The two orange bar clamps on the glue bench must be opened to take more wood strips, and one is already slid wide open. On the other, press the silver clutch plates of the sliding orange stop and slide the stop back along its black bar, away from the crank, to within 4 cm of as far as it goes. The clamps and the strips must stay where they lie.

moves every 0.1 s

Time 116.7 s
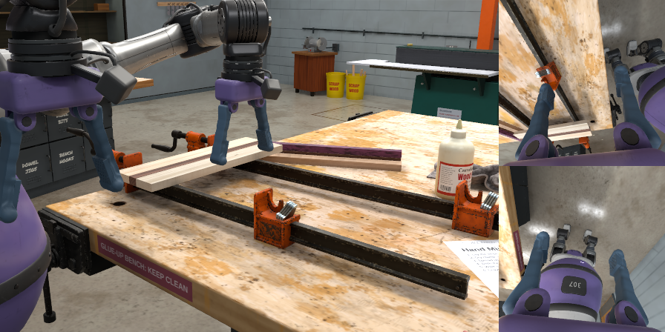C518 R455549377500600500432500427100e390512334 L500563469500600500432500427100e474516545

hold
L500501500500499500500
L502504502500493501500
L506509506500484502500
L510514510500475502500
L513518515501466503500e489482503
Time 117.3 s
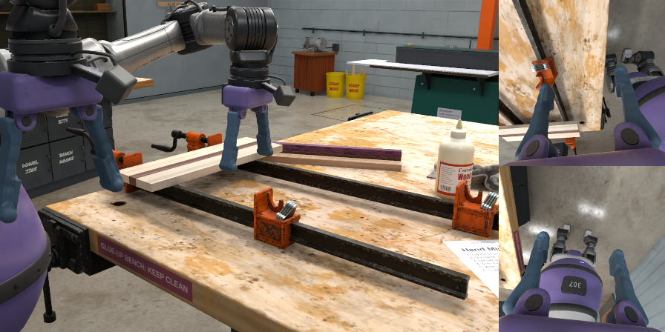C518 R455549377500600500432500427100e390512334 L503567472498600500451499413100e472513546

L516521522501459503500
L519523529501454501500
L520522536502451500500
L518520541502451499500
L516517542502455498500
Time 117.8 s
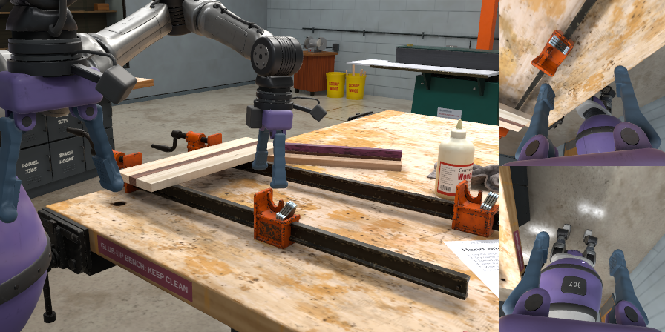C518 R456549377500600500432500427100e390512334 L513579489495600499536501407100e464502547

L513513540502462497500
L510509533502470497500
L506505522501481498500
L502502510501492499500
L500500503501498499500
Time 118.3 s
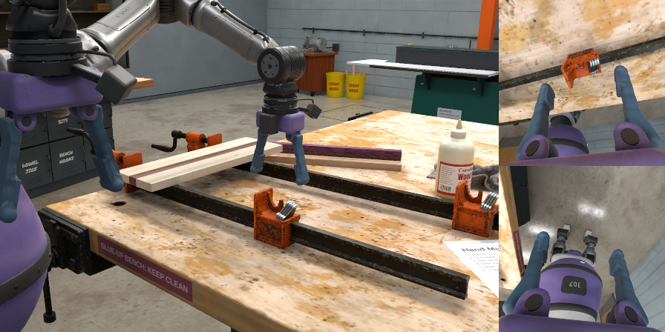C518 R455549377500600500432500427100e390512334 L517584504500600500575500434100e458497548

hold
hold
L500502500
L500509500
L500517500
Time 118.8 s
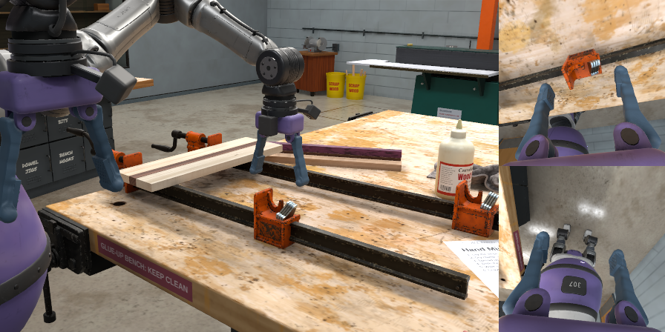C518 R455549377500600500432500427100e390512334 L517585504500600500575500434100e459497548

L500523501
L500526501500500500494
L500524501
L499519500500500500486
L500512500
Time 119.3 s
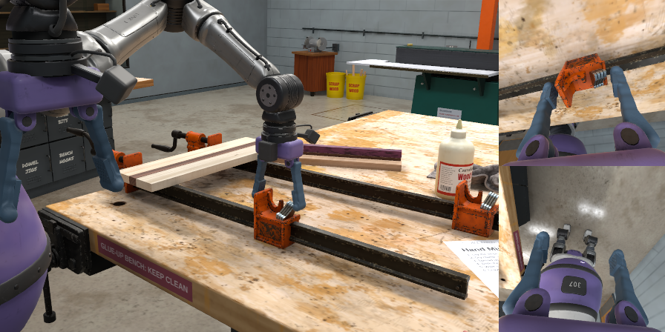C518 R455549377500600500432500427100e390512334 L517598504500600500575500434086e463502547

L500508500
hold
hold
hold
L500500500500500500469
L500500500
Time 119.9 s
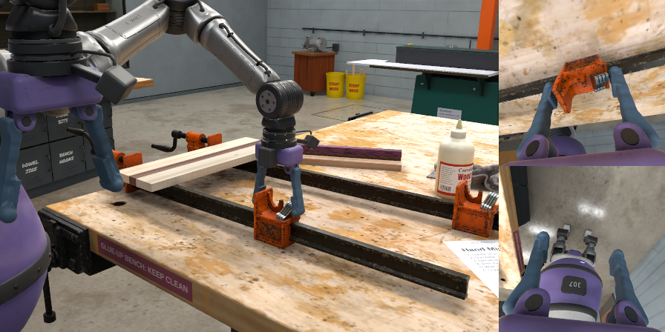C518 R455549377500600500432500427100e390512334 L517600505500600500575500434086e464502547

hold
hold
hold
hold
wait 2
L507500494
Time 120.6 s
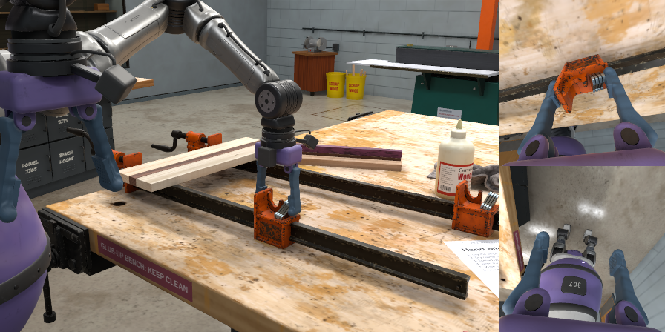C518 R455549377500600500432500427100e390512334 L517600505500600500575500434070e464502547

L514500488
L523500480
L529500475
L536500469
L540500465
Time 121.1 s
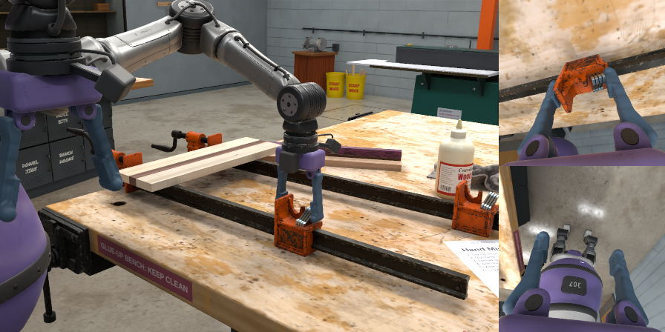C518 R455549377500600500432500427100e390512334 L529600494500600500575500434070e474516545

L542501464
L542501466e528584470
L541501466e526570457
L542502463498500499500
L541502462
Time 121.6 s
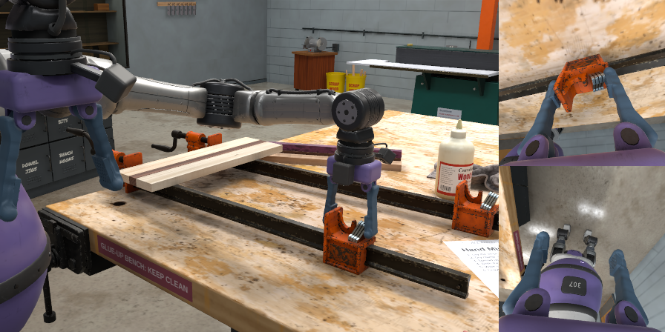C518 R455549377500600500432500427100e390512334 L551600476499600501575502434070e490555526

L541502462
L538502465
L534502468
L528502473
L523502478
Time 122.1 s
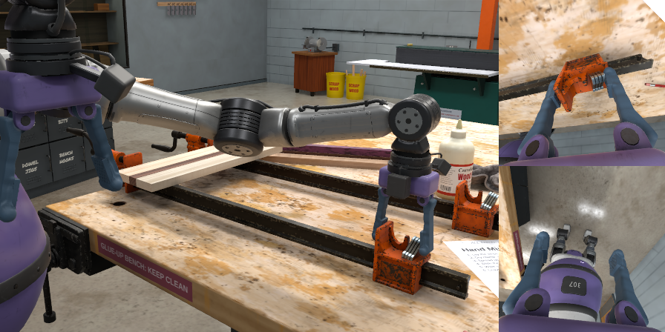C518 R455549377500600500432500427100e390512334 L569599460499600500575501434070e500557497

L518502483
L513502487
L507502492
hold
hold
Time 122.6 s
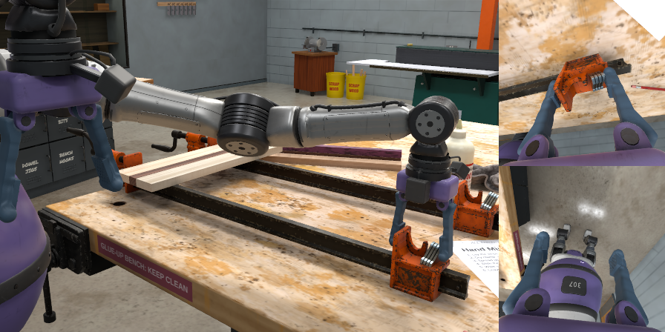C518 R455549377500600500432500427100e390512334 L574599455499600500575500434070e501554488

hold
L502502497500500499522
hold
hold
hold
L499493501500500500508
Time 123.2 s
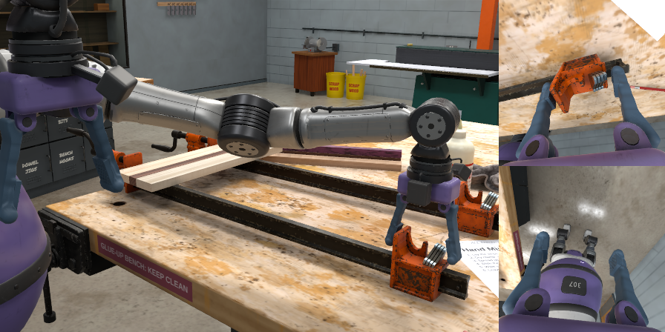C518 R455549377500600500432500427100e390512334 L574600455500600500575500434092e501554487

L499482501
L496469501
L490458502
L482457503
L476464505e498494525
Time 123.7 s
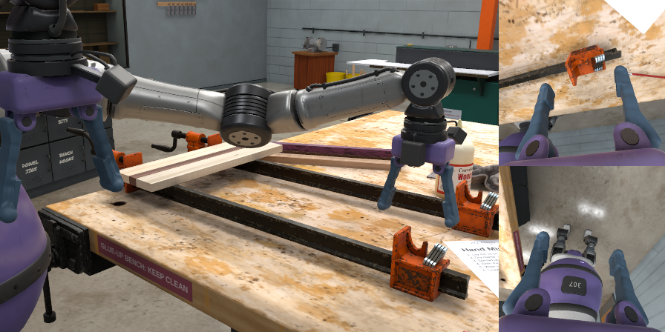C518 R455549377500600500432500427100e390512334 L570582456501600500575499434100e502550492

L476474505e498492526
L480484504e497494521
L486493502e498496514
hold
L499500500
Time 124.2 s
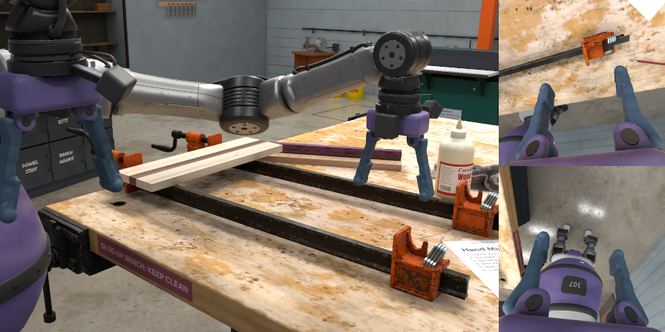C518 R455549377500600500432500427100e390512334 L561574457500600500575500434100e501548503

hold
hold
hold
hold
hold
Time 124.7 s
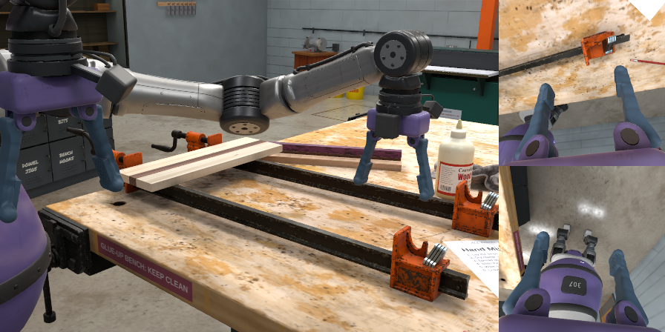C518 R455549377500600500432500427100e390512334 L561574457500600500575500434100e501548502

hold
hold
hold
hold
hold
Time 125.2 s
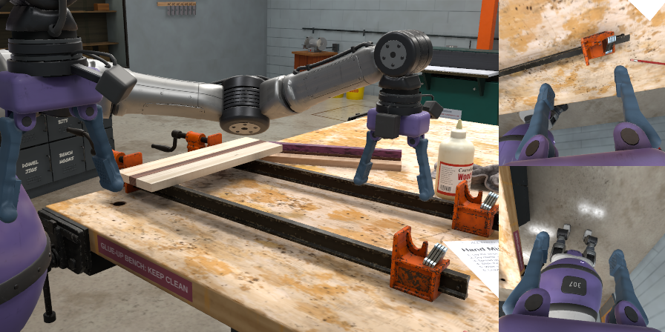C518 R455549377500600500432500427100e390512334 L561574457500600500575500434100e501548502

done
